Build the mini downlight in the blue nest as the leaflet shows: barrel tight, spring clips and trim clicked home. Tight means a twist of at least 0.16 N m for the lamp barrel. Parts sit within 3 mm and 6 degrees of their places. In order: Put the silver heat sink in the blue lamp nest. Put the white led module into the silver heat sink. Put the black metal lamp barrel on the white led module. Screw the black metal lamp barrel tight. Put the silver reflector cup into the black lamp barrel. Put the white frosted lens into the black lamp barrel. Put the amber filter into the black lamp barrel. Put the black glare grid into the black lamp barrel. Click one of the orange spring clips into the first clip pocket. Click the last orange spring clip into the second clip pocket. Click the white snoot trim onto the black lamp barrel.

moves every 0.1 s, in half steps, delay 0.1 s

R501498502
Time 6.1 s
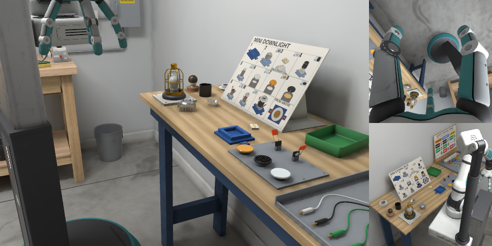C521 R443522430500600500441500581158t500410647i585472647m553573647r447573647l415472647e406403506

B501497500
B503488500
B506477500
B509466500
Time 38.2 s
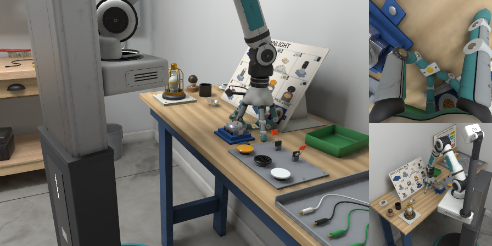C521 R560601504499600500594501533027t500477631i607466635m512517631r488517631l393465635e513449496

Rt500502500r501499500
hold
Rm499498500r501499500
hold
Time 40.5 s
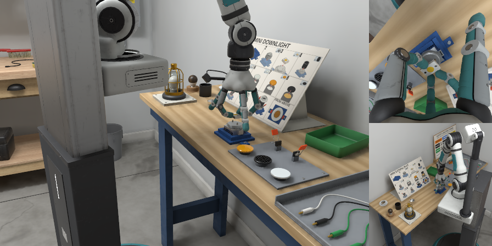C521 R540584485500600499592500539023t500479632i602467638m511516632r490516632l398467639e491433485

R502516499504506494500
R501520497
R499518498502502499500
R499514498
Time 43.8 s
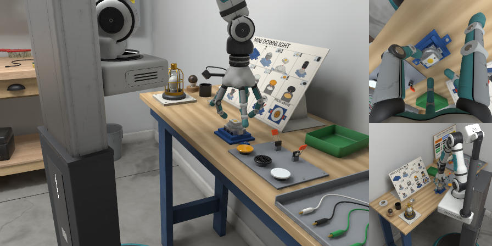C521 R540581485502600501593497537104t500440649i595469643m535548650r465548650l405469643e487431485

Rt500478496m513517496r488517496
Rt500490498m505507498r495507498
hold
hold
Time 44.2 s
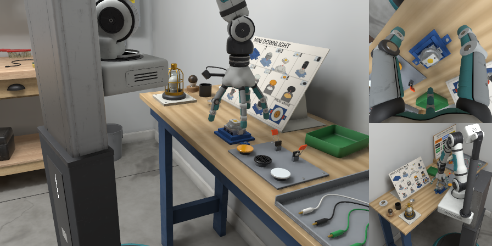C521 R540581485502600501593497537158t500410647i586472647m553573647r447572647l415472647e487431485

R496494511500494500500t500505500i498501500m499499500r501499500l501501500
R495488527500486500500t500508500i495502500m497495500r503495500l505502500
R491486553500476500500t500510500i492503500m495493500r505493500l508503500
R487488577500468500500t500510500i491503500m494492500r506492500l509503500
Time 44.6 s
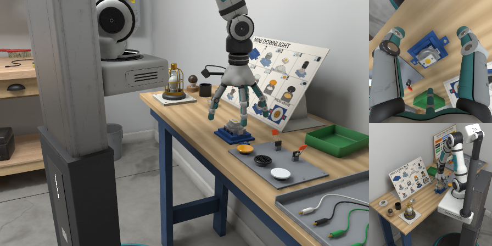C521 R540580489502600501590497543155t500416647i582474647m551569647r449569647l418474647e485430487

R484490600500460500500t500508499i490503499m494492499r506492499l509503499
R482490614500454500500t500506499i490503499m494492499r506492499l509503499
R483492620501448502500t500504500i490503500m494492500r506492500l510503500
R484494622501446502500t500505500i490503500m494492500r506492500l510503500
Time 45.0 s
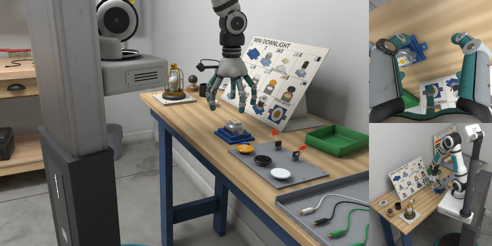C521 R537578511502600501572498569130t500427646i569478646m543559646r457559646l430477647e482430496

R484496624501442502500t500506500i490503500m493491500r507491500l510503500
R484494624503440501500t500507500i489503500m493490500r507490500l511503500
R484496622503438501500t500508500i489504500m493490500r507490500l511504500
R484498622503436501500t500508500i489504500m493491500r507491500l511504500
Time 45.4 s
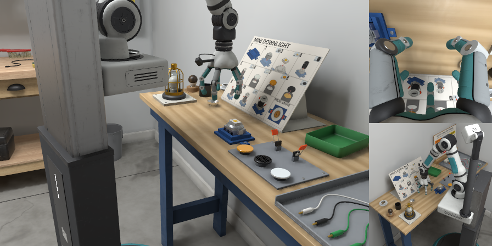C521 R533577538501600500537499593108t500434647i557481647m535548646r465548647l443481647e483432507

R484500624501436502500t500508500i489504500m493491500r507491500l511504500
R484502624500436500500t500508500i489504500m493491500r507491500l511504500
R484504622500440500500t500509500i489503500m493491500r506491500l511503500
R483504620503444501500t500510500i495501500m497496500r503496500l505501500
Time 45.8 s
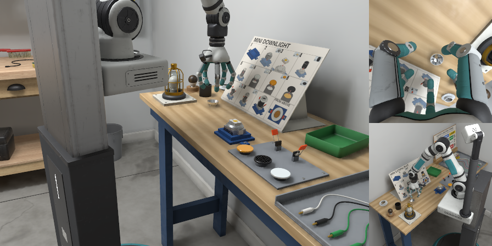C521 R530577565500600500489501599083t500444647i544486647m527538647r473537647l456486647e484437520

R483504620503446501500t500510500i496501500m498496500r503496500l505501500
R481506617502450499500t500511500m499498500
R482506605502458499500t500502500i495502499m497496499r503496499l505502499
R485508586501466502500t500504499i491503498m494492498r505493498l509503498
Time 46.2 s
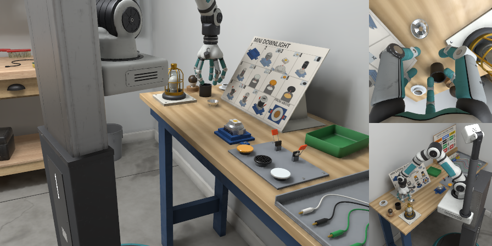C521 R526579591500600499453501588067t500457647i539487647m524533647r476533647l462487647e484445533

R489508562501480502500t500502500i500501500m500500501r499500500l499500500
R493508538502490499500t500503500i499500500m499499500r501499500l501501500
R497504517i504498501m503504501r498503501l496499501
hold
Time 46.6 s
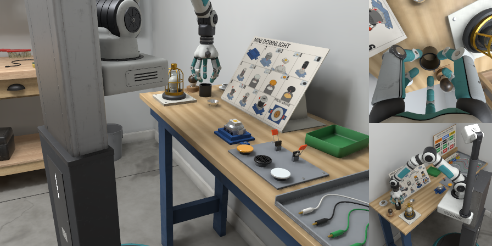C521 R524581604500600499441501580061t500459646i535489646m522530646r478530646l465489646e484450539

hold
Ri502500500
Rr499501500
hold
hold
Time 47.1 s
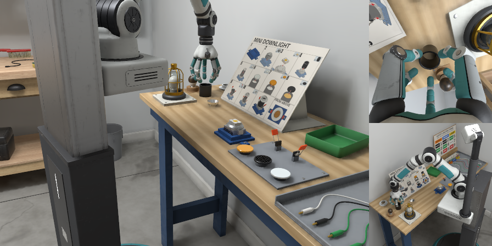C521 R524581604500600500441500581064t500460646i538488646m523532647r477532646l463488647e484450539

R500496496
hold
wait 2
R502512495
R504524494
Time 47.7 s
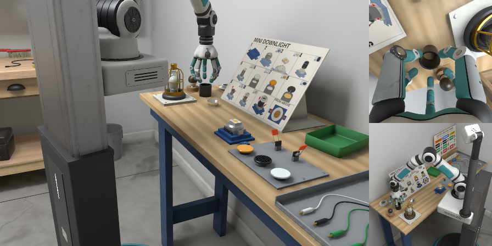C521 R524581604500600500441500581064t500460646i538488646m523532647r476532646l463488647e485450539

R505528496
R501524497
R498520496
R498514496
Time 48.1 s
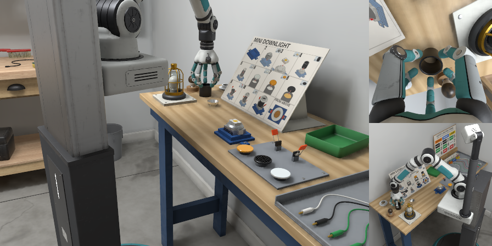C521 R524587604500600500441500581064t500460646i538488646m523532647r476532646l463488647e486453541

R498508496
hold
hold
hold
